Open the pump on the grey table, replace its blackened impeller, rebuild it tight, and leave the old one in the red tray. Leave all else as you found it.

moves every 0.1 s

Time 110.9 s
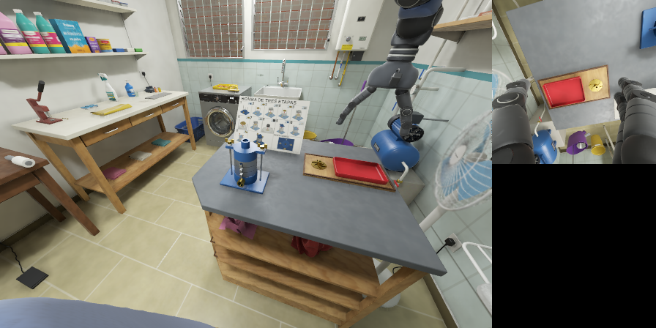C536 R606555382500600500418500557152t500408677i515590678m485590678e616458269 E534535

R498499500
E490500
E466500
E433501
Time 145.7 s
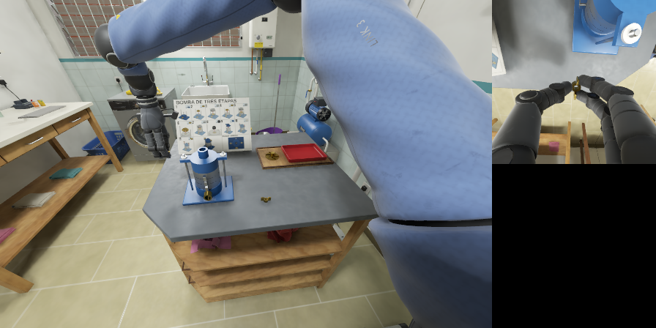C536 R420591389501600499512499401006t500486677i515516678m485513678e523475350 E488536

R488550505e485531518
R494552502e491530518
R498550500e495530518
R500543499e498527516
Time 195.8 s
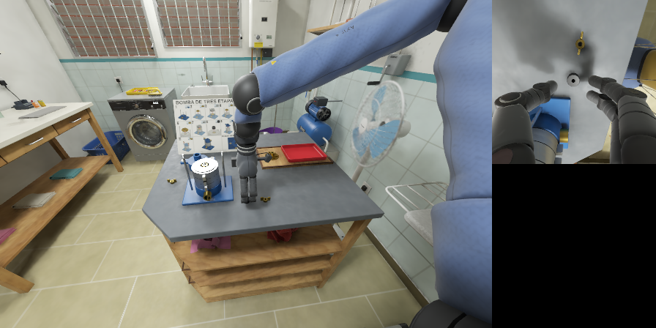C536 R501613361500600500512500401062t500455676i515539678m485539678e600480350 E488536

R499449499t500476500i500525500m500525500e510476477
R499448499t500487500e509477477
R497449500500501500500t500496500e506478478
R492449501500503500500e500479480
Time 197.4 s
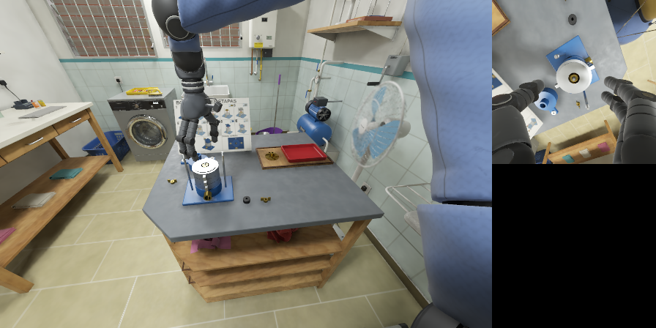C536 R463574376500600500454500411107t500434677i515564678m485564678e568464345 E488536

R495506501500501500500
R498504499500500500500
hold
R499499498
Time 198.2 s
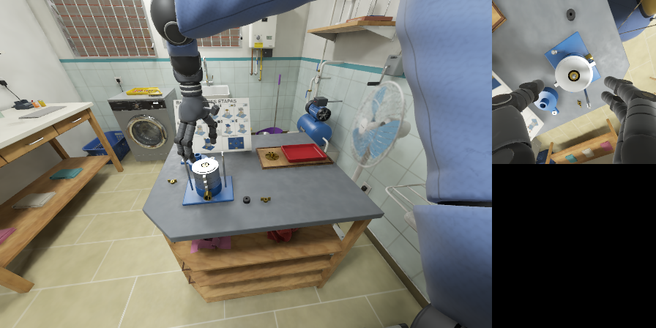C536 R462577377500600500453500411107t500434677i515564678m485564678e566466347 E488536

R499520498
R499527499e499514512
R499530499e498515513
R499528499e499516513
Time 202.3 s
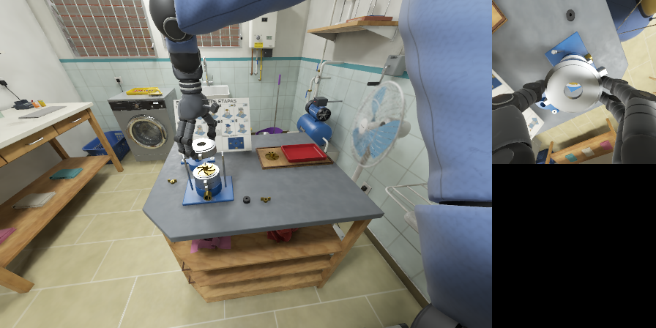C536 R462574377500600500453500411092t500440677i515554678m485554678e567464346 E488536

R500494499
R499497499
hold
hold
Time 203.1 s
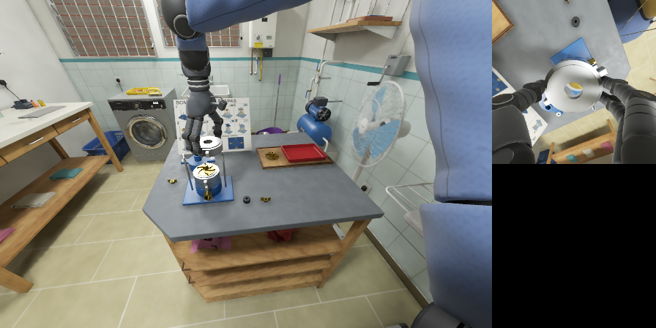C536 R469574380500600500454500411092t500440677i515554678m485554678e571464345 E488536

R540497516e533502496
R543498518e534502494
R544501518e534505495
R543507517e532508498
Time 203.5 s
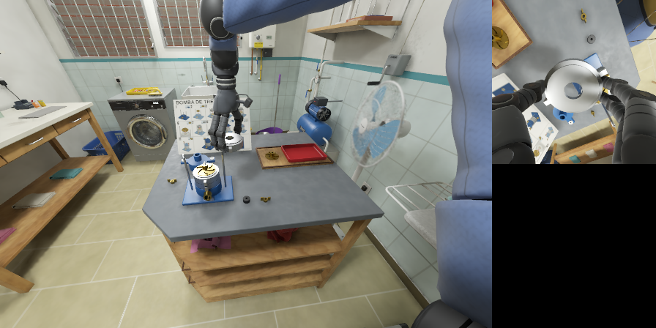C536 R488574388499600500454500411092t500440677i515554678m485554678e586465343 E488536

R537518515e527513503
R530531512e522518509
R523540509e517522513
R518543507e514524515
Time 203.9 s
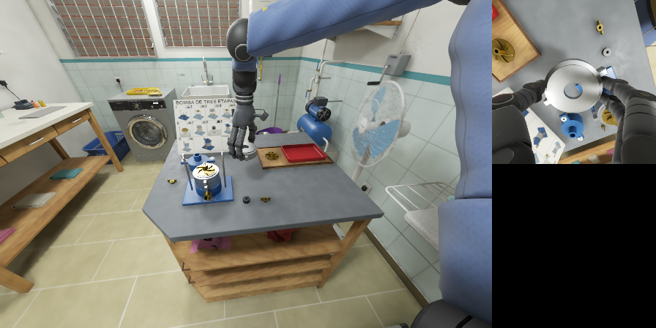C536 R501589393500600500454499411092t500440677i515554678m485554678e596473346 E488536

R515544505e511525515
R513545504e509525516
R510545503e507526516
R507542502e505525516
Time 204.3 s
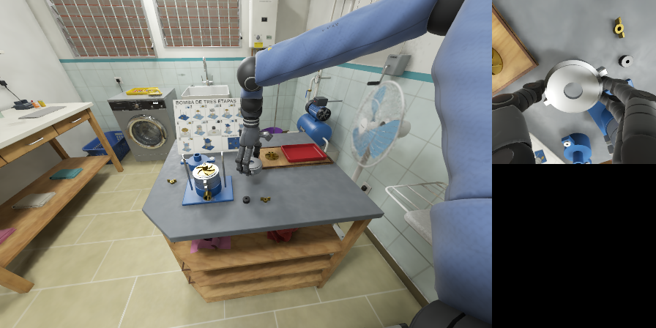C536 R506610395500600499454500411092t500440677i515554678m485554678e600483352 E488536

R504535501e503521513
R502527500
R501519499
R500512499e506518509
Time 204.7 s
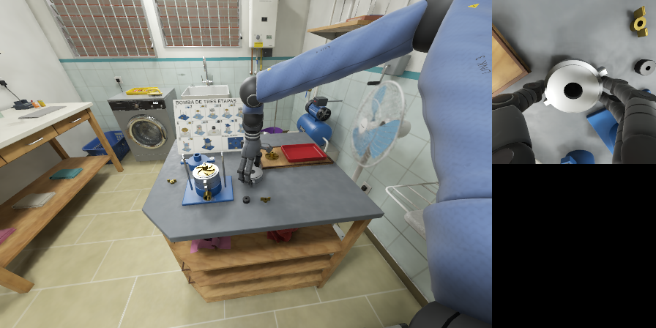C536 R508622396500600500454500411092t500440677i515554678m485554678e600490357 E488536

R499507499e508520509
R500506499e507518507
hold
R499499498
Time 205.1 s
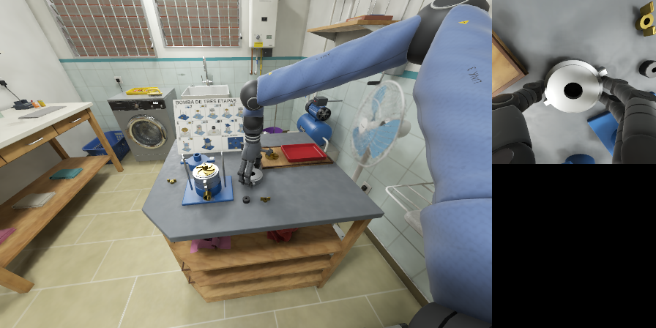C536 R507624396500600500454500411092t500440677i515554678m485554678e602496359 E488536

hold
R499499499
hold
R499500499
R499501499
R499502499
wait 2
R499501499t500511500i500491500m500491500
R499500499t500499500i500499500m500499500
R499499499t500498500i500501500m500501500
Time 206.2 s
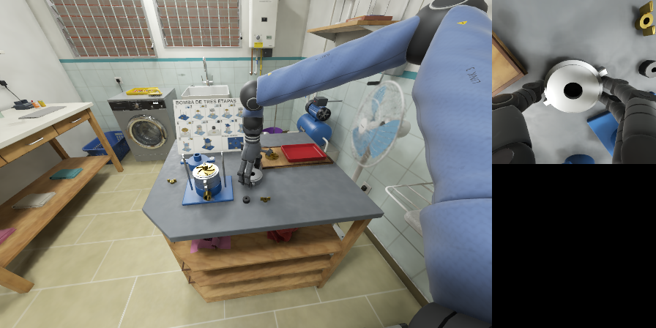C536 R507624396500600500454500411094t500438676i515555678m485555678e602496360 E488536

R500497499t500498500i500503500m500503500
R500492499t500497500i500504500m500504500
R499484499t500494500i500509500m500509500
R498471498t500496500i500507500
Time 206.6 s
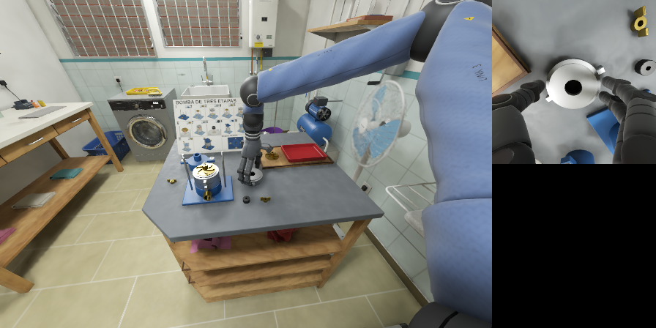C536 R507620396500600500454500411105t500434677i515562678m485561678e602495359 E488536

R496459497t500498500e502480488
R494452496500499500500t500501500m500502500e499476486
R492449496e496475486
R490448496e494476486
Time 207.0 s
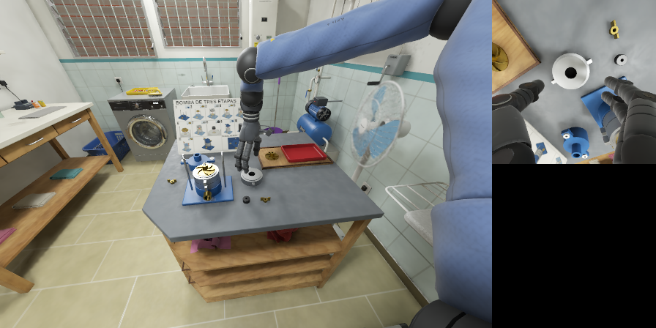C536 R505599395499600500454500411108t500434677i515564678m485565678e602485353 E488536

R489447495e492476486
R487448493e490476486
R482451492e482469482
R471463488e471467483
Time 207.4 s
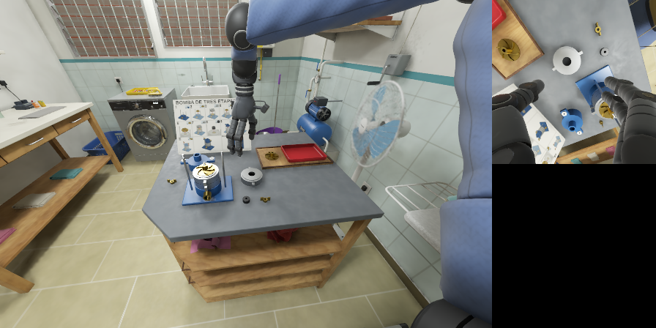C536 R498578392499600500454500411108t500434677i515564678m485565678e597472345 E488536

R460475483e466477492
R453487481e464489502
R452495480e464496507
R453498480e465499507
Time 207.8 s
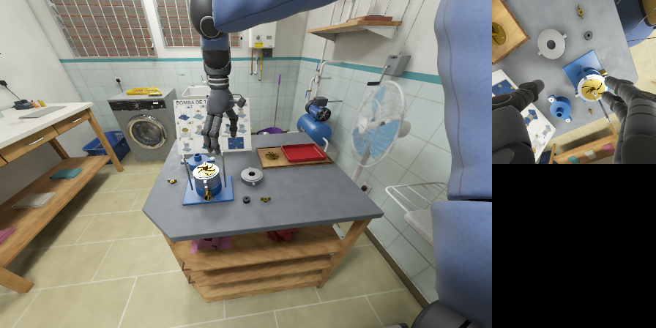C536 R479573384500600500454500411108t500434677i515564678m485565678e582465344 E488536

R454497480e466500507
R460498483e470501506
R468500486e476502505
R481504491e487504506
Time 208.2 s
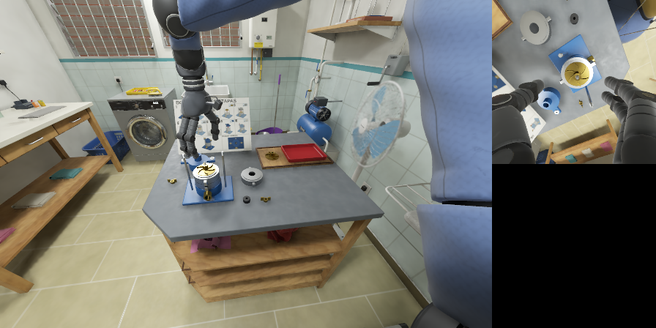C536 R463573378501600500454500411108t500434677i515564678m485565678e568464345 E488536

R492506496
R498504498
hold
hold
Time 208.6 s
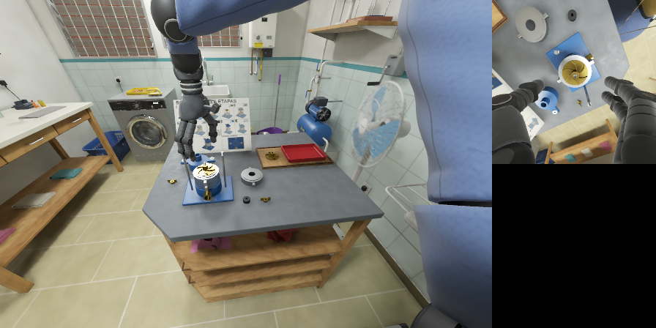C536 R462575378500600500454500411108t500434677i515564678m485565678e567465346 E488536

hold
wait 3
R499503499t500509500i500492500m500492500
R500507499t500513500i500488500m500489500
R500509499i500488500m500489500
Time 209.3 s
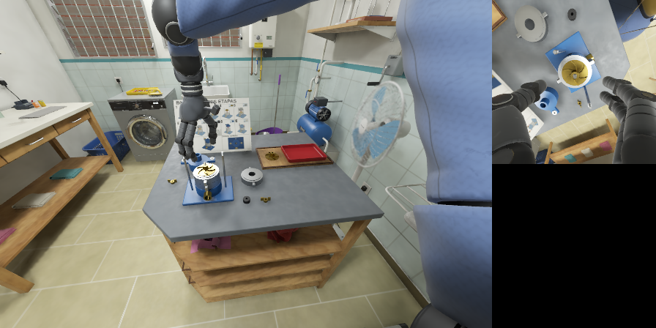C536 R462577378500600500454500411095t500441677i515558678m485559678e567466347 E488536

R499508499i500488500m500488500
R499508499t500503500i500488500m500488500
R499508498t500503500i500488500m500488500
R499509498t500508500i500488500m500488500
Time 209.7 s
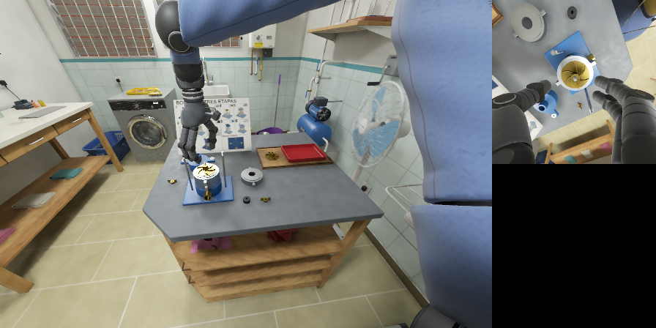C536 R462581378500600500454500411074t500448677i515544678m485545678e567468349 E488536

R499509499t500512500i500488500m500488500
R500509499t500512500i500488500m500488500
R500509499t500512500i500488500m500488500
R499509499t500512500i500495500m500494500
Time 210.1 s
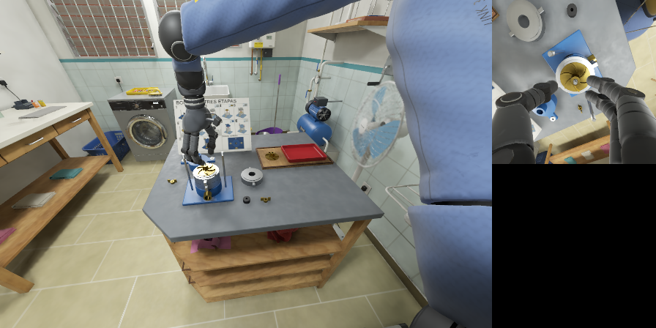C536 R462586378500600500454500411047t500461677i515530678m485531678e566470351 E488536

R499509499t500512500i500496500m500495500e498504503
R499509498t500504499i500495499m500495499
R499508498t500502500i500498500m500498500
R499508499t500505499i500497499m500496499
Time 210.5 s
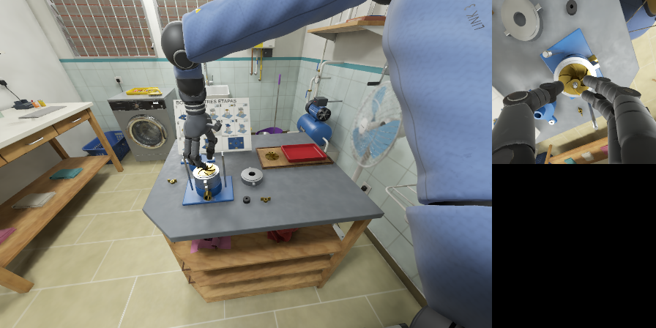C536 R462590378500600500454500411032t500470676i515525678m485525678e566472353 E488536

R499509499t500512497i500493498m500492498
R499508499t500501500i500499500m500499500
R499506499t500498501i500503501m500503501
R499503499
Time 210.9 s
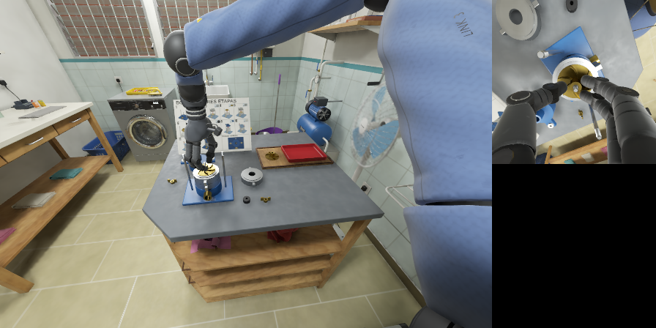C536 R462594378500600500454500411025t500475676i515523677m485523678e565474354 E488536

Ri500503501
hold
Rm500502500
Rt500503500i500497500m500496500
Rt500504500i500495500m500495500
Rt500504500
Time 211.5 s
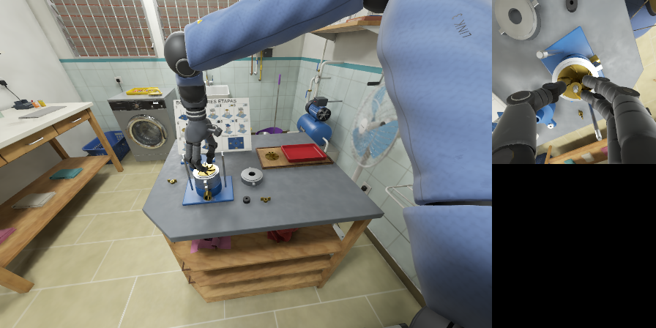C536 R462594378500600500454500411024t500476676i515523678m485522678e565474354 E488536

Rt500504500i500495500m500495500
Rt500504500i500495500m500495500
Rt500504500m500495500
Rt500504500i500495500m500495500
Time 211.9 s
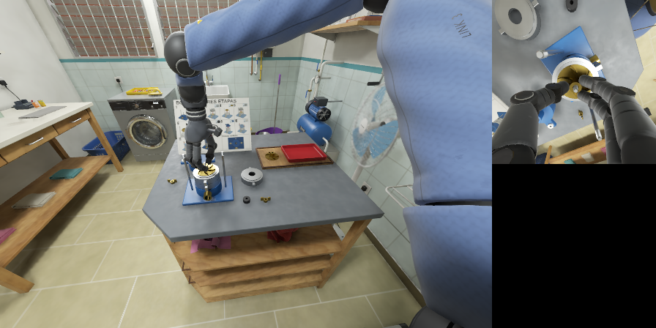C536 R462594378500600500454500411014t500480676i515518678m485517678e565474354 E488536

Rt500504500i500495500m500495500
Rt500499500i500499500m500499500
Rt500503499i500498499m500498499
R500500499t500507497i500496498m500495498
Rt500510496i500494497m500493497
hold
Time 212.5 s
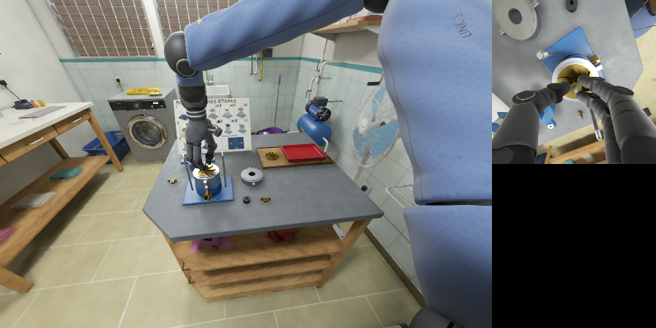C536 R462594378500600500454500411010t500482676i515516678m485515678e566474354 E488536

Ri500494498m500493497
Rt500507498i500495499m500494498
Rt500505498i500496499m500495498
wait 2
R499495499
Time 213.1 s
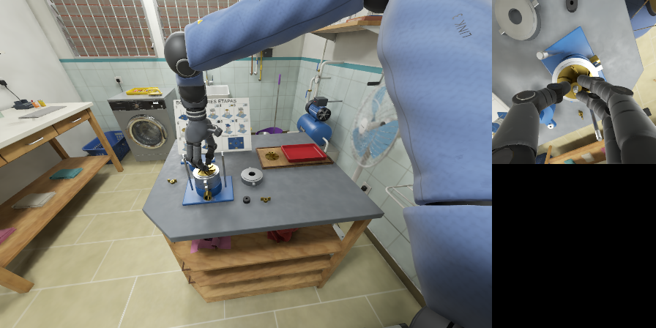C536 R462594378500600500454500411009t500483676i515515678m485514678e566474354 E488536

R499490499
R499482498
R499475498
R499467499t500507498e501485487
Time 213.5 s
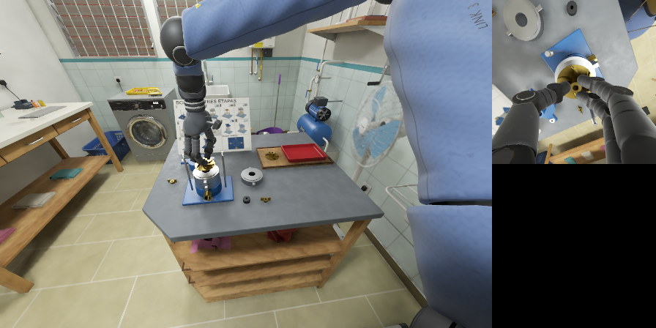C536 R462586378500600500454500411009t500483676i515515678m485514678e566471352 E488536

R499464499i500495498m500494498e501483485
R499467498t500509497i500494498m500493498e500485487
R499474499
R500482499t500508497
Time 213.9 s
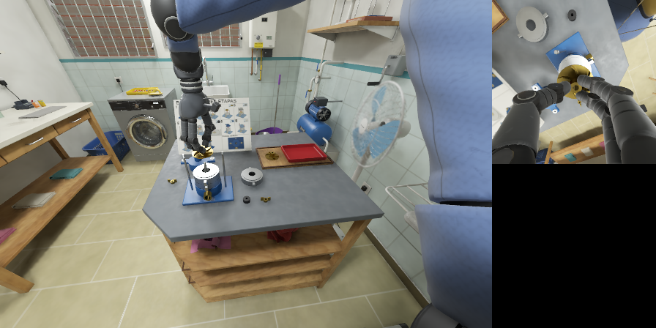C536 R462573378500600500454500411009t500483676i515515678m485514678e567464346 E488536

R500489499
R499494499
hold
hold
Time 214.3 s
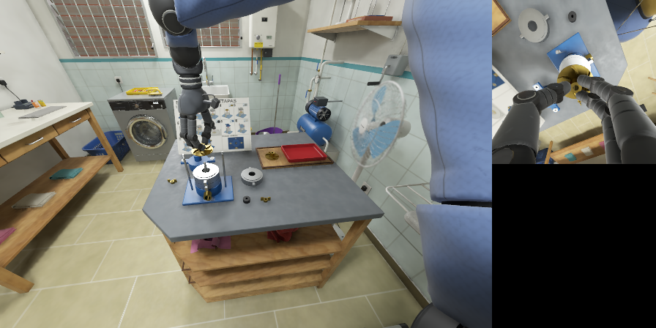C536 R462572378500600500454500411009t500483676i515515678m485514678e567463345 E488536

hold
R505497501
R512497504
R524497509500501500500
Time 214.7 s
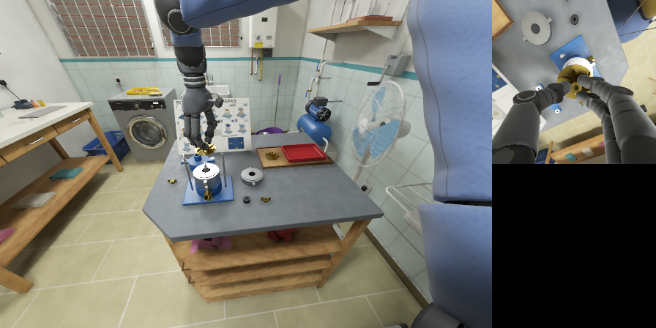C536 R466571379500600500454500411009t500483676i515515678m485514678e569463345 E488536

R535498513e528502497
R543499516e533502495
R545501517e534504496
R544510517e533509500
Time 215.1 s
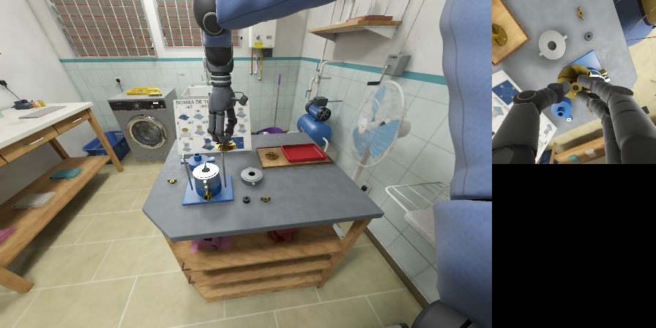C536 R485572387499600500454500411009t500483676i515515678m485514678e583464343 E488536

R541520516
R535530514
R530536511
R526539509e518521511
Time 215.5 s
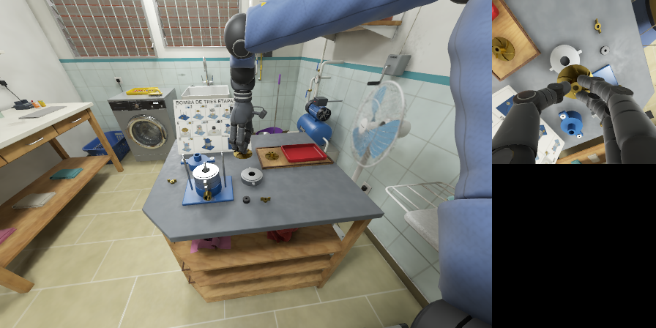C536 R500587393500600500453499411009t500483676i515515678m485514678e596472346 E488536

R523538508e516520510
R518533506e512519510
R513527505e510517509
R507518502
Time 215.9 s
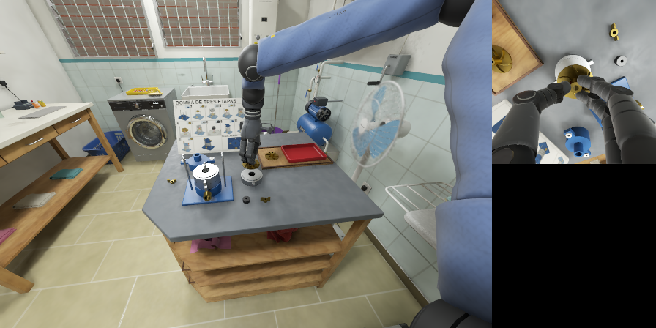C536 R507602396500600500454500411009t500483676i515515678m485514678e601480349 E488536

R502510500
R500503499
R499500498
hold
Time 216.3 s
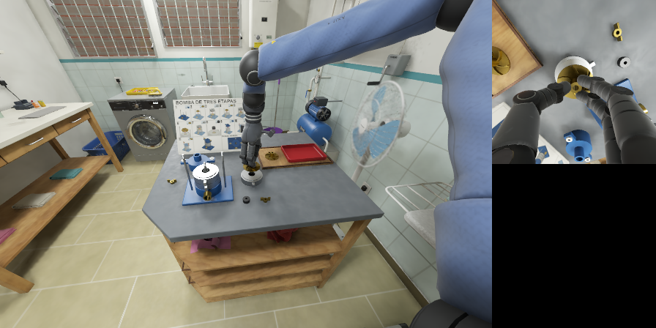C536 R508604396500600500454500411009t500483676i515515678m485514678e602481351 E488536

R499498499
R499498500500501500500
R499498499
R500501499
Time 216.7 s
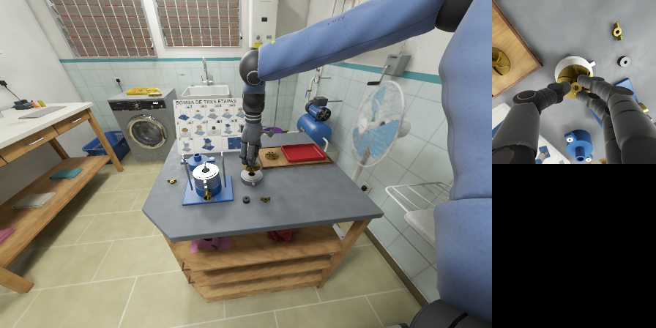C536 R508604396500600500453500412009t500483676i515515678m485514678e602482351 E488536

R500505499
R499512500
R499517501
R500518501
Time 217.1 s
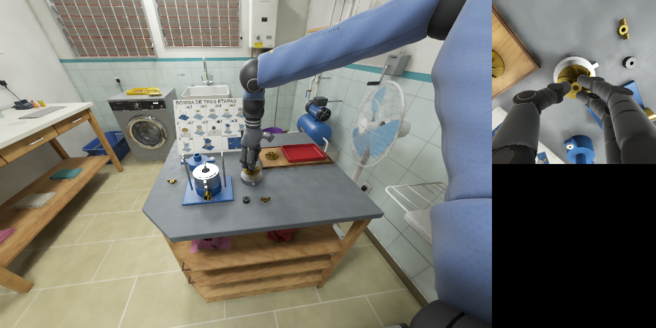C536 R508610397500600500453500412009t500483676i515515678m485514678e601485353 E488536

R500514500e498508506
R499509499
R499505499501500500500
R500503499
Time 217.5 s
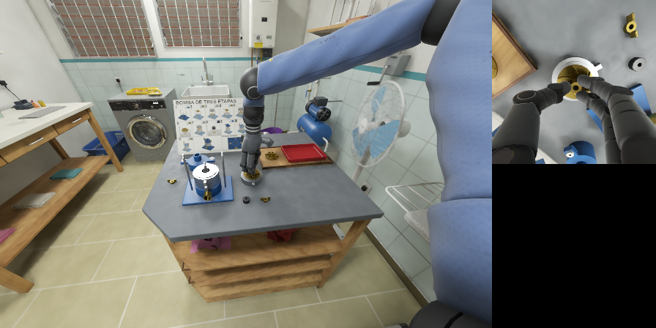C536 R508615397500600500453500412009t500483676i515515678m485514678e601487355 E488536

R500501499
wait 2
Rt500504498i500497499m500496498
R499498499t500499500i500499500m500499500
R499497499t500498500i500502500m500502500
R500495499t500498500i500503500m500503500
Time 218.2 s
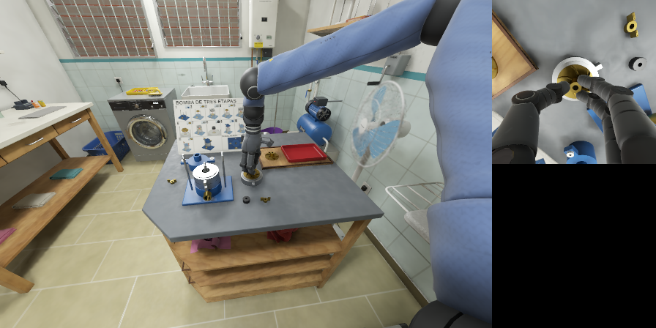C536 R508615397500600500453500412012t500481676i515516678m485516678e601487355 E488536

R500490498t500497500i500504500m500504500
R499483498t500493500i500508500m500510500
R496470498t500484500i500516500m500517500
R493458497t500478500i500522500m500523500e496480487
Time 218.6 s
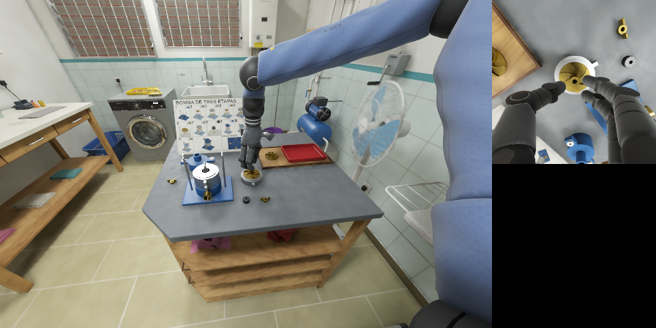C536 R507605396500600500453500412035t500470676i515527678m485528678e601484352 E488536

R489451494t500474500i500526500m500526500e493475484
R487447493t500473500i500528500m500527500e491476485
R485447492t500476500i500526500m500525500e489476485
R482450492i500517500e485477486
